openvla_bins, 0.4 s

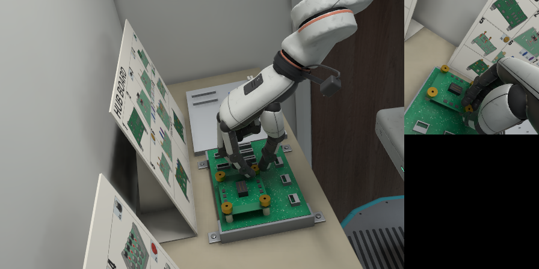R 102 59 771, 17 81 56, -99 13 11, 7, tips 18 51 176, 34 78 178, 9 81 178, -14 59 80, -31 60 73. Camera 561, -17 -81 -57

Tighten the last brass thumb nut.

128 128 127 140 192 174 0 130 131 126 127 127 127 128 127 127 127 129 128 128 128 128
